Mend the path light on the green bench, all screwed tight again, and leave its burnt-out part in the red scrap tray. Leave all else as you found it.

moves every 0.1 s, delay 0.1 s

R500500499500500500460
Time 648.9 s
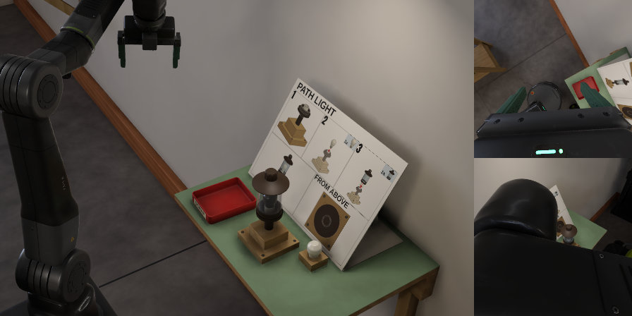C538 R447699587489596524599508512110e407655493

R508503494499503500460
R521507486498507500460
R534511478497511499460
R542514473496514499478
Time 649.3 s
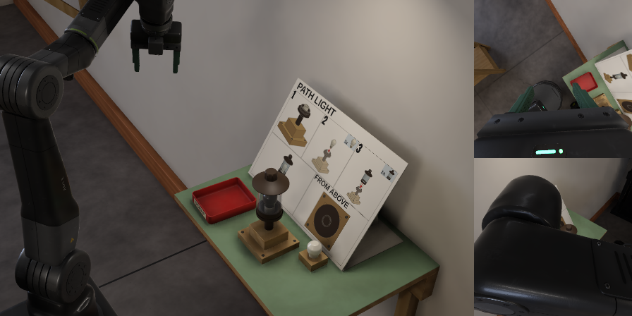C538 R453701583491597523600508505067e407655493

R546516470495515499500
R549518469495516499500
R549519468495516499500
R549519468494516500500
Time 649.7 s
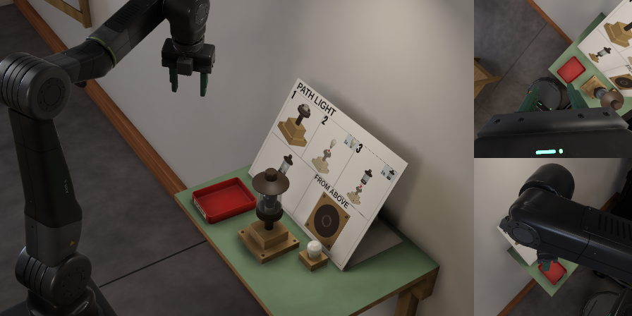C538 R474709570496598518598507481056e410655494

R549520469494516500500
R549521469494516499500
R548522468494516499500
R547523469495516500500
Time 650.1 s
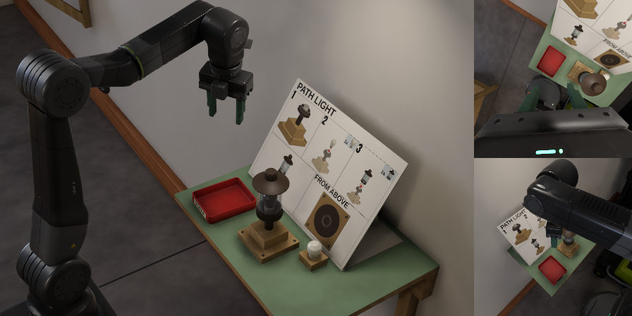C538 R496718556499600510590505458056e418657498

R544522471495515500500
R540521473495514500500
R533518478496512500500
R525514483497509500500
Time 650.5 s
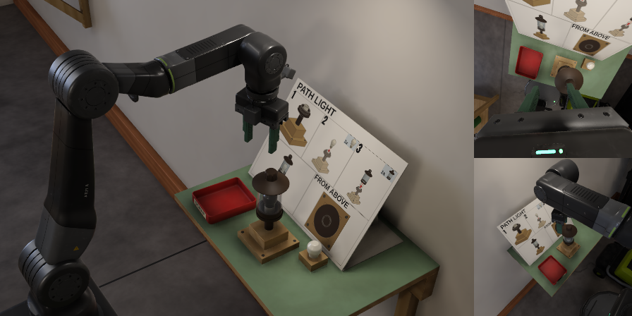C538 R514727544499600503579502438056e430660503

R515508489498505499500
R506503495499502499500
hold
hold
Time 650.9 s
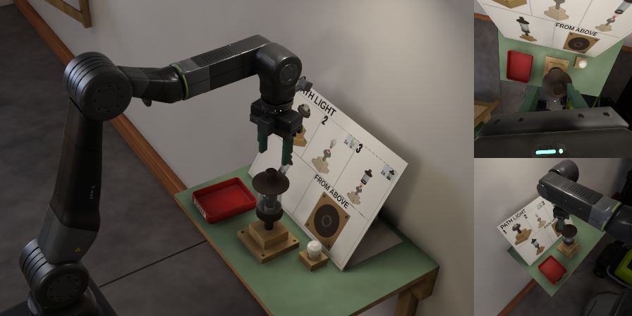C538 R520731540500600500574500433056e435662504

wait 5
R498499499
hold
hold
R498500498
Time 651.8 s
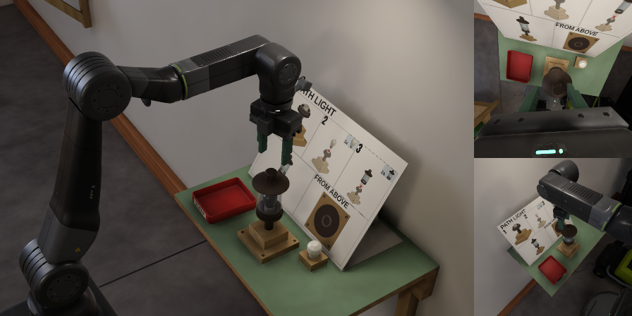C538 R520731540500600500574500433056e435662504

R496504491
R494510485
R495515487
R497518492
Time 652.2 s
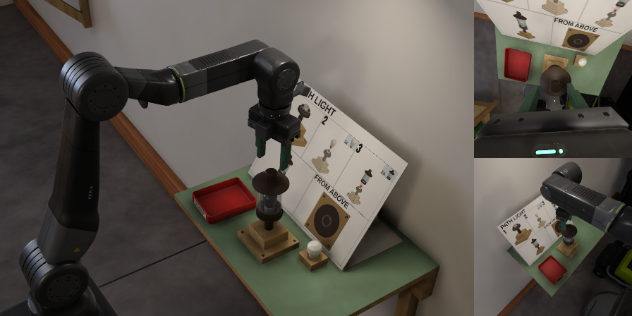C538 R519733537500600500574500433056e434661503

R498517497499500500500
R499513499
R499506500
hold
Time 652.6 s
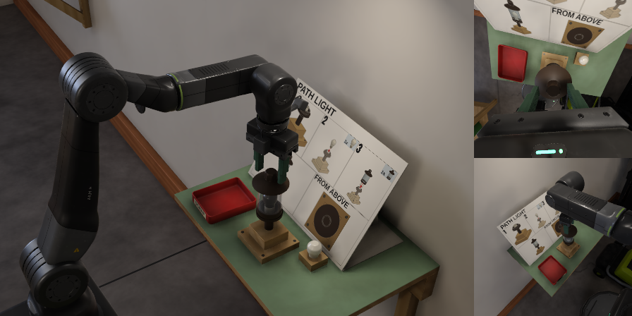C538 R518740535500600500574500433056e434661503

hold
R499499499500500500466
hold
hold
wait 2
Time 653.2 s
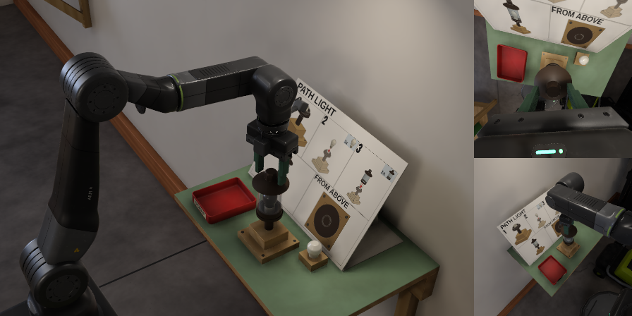C538 R518741535500600500574500433053e434661503

hold
R498500500500496500500
R498500500500477500500
R499500500500457500492
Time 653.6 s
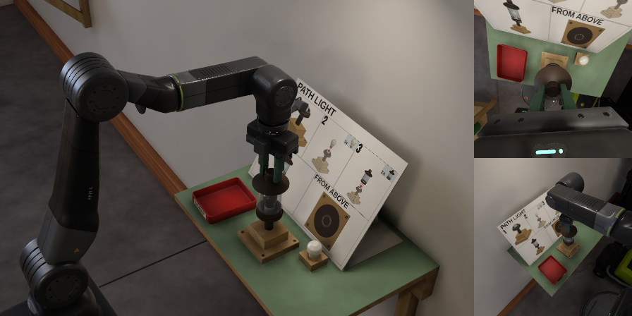C538 R518741535500600499576500435029e434661503

R498499500500447500500
R498499500500445500500
R498499500500446500500
R498499500500446500500
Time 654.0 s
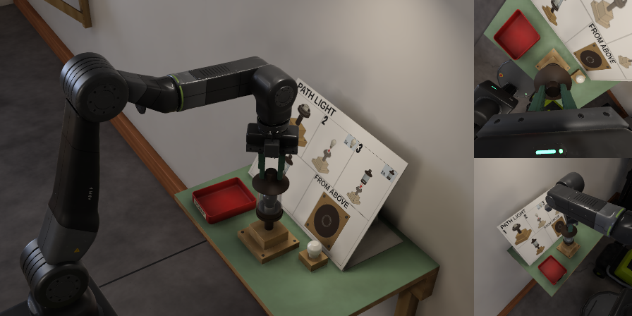C538 R519741535500600500600500502029e434661503

R497499501500446500500
R497499500500447500500
R497499500500447500500
R497499500500446500500
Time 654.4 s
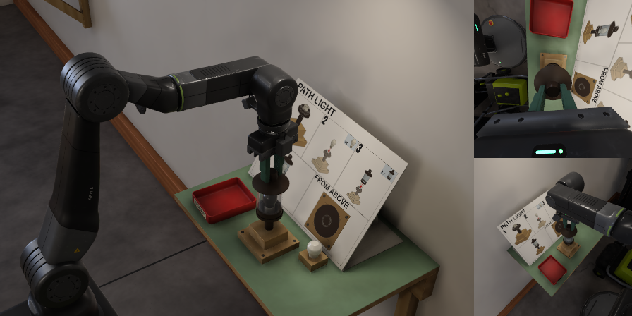C538 R519740535500600500567500574029e434661503

R496499500500446500500
R496499500500446500500
R496499500500446500500
R496499499500446500500
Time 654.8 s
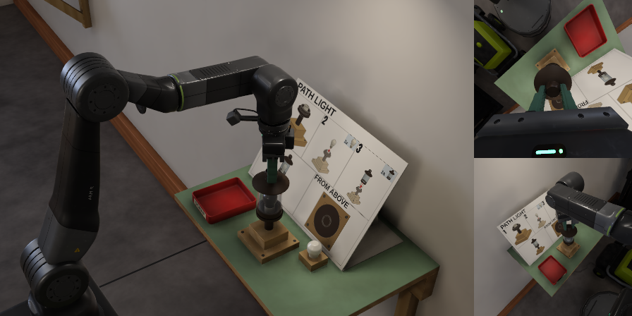C538 R519740535500600500492500600029e434661503

R496499499500446500500
R496499499500447500500
R496499498499447500500
R497499498499446500500
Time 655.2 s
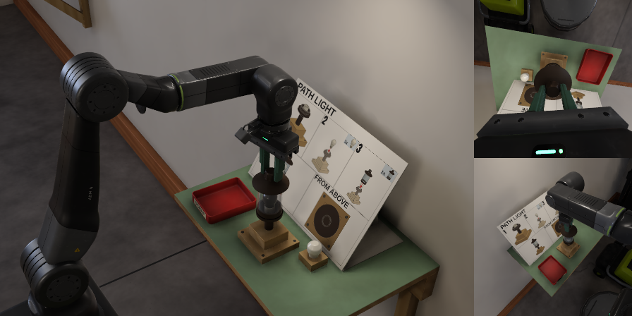C538 R519740535500600501428500570029e434661502

R497499498499446500500
R497499498499447500500
R497499498499447500500
R498499498499446500500
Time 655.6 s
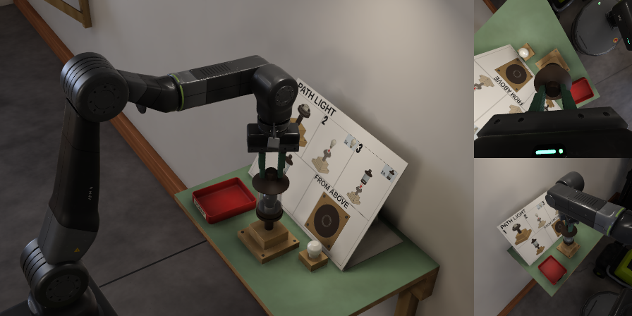C538 R519740535499600501401500485029e434661503

R498499498499446500500
R498499498500446499500
R498499498500446499500
R499499498500447499500
